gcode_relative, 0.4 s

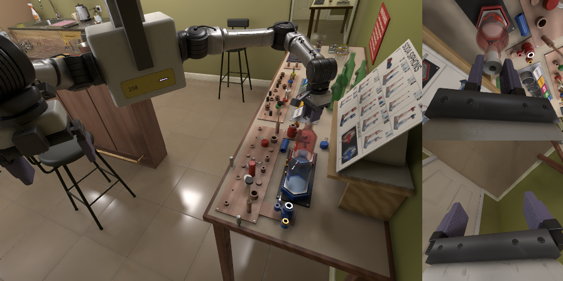R 567 -253 485, 0 0 -100, 0 100 0, 94. L 463 489 239, 0 0 -100, -100 9 0, 30. Base. Camera 957 -108 751, -71 27 -65, 43 89 -10

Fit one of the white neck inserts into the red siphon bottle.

T2 G91 G1 X-0.5 Y0.5 Z-23.0 A0.0 B0.0 C0.0 S27.3
